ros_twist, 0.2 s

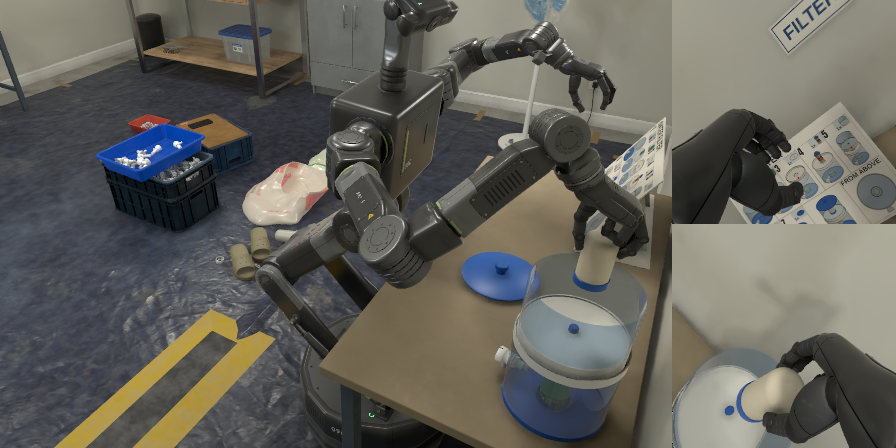R 544 -270 395, 0 0 -100, 96 26 0, 46, tips 15 15 125, 24 75 126, 6 76 125, -10 43 56, -22 42 51. L 412 391 376, 35 -1 -94, -94 0 -35, 38, tips 15 -21 124, 21 -73 125, 4 -74 125, -12 -73 122, -28 -76 109. Base. Camera 558 -1103 940, -45 70 -56, 85 52 -3

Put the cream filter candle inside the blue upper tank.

right_twist: {linear: {x: -0.004, y: 0.002, z: -0.019}, angular: {x: 0.01, y: 0.02, z: 0.00}}
right_gripper: {position: 0.030}
right_thumb: {thumb_x: 0.000, thumb_y: 0.000, thumb_z: 0.000}
right_index: {index_x: 0.000, index_y: 0.000, index_z: 0.000}
right_middle: {middle_x: 0.000, middle_y: 0.000, middle_z: 0.000}
right_ring: {ring_x: 0.000, ring_y: 0.000, ring_z: 0.000}
right_little: {little_x: 0.000, little_y: 0.000, little_z: 0.000}
left_twist: {linear: {x: 0.000, y: 0.000, z: 0.000}, angular: {x: 0.00, y: 0.00, z: 0.00}}
left_gripper: {position: 0.037}
left_thumb: {thumb_x: 0.000, thumb_y: 0.000, thumb_z: 0.000}
left_index: {index_x: 0.000, index_y: 0.000, index_z: 0.000}
left_middle: {middle_x: 0.000, middle_y: 0.000, middle_z: 0.000}
left_ring: {ring_x: 0.000, ring_y: 0.000, ring_z: 0.000}
left_little: {little_x: 0.000, little_y: 0.000, little_z: 0.000}
cmd_vel: {linear: {x: 0.000, y: 0.000}, angular: {z: 0.00}}
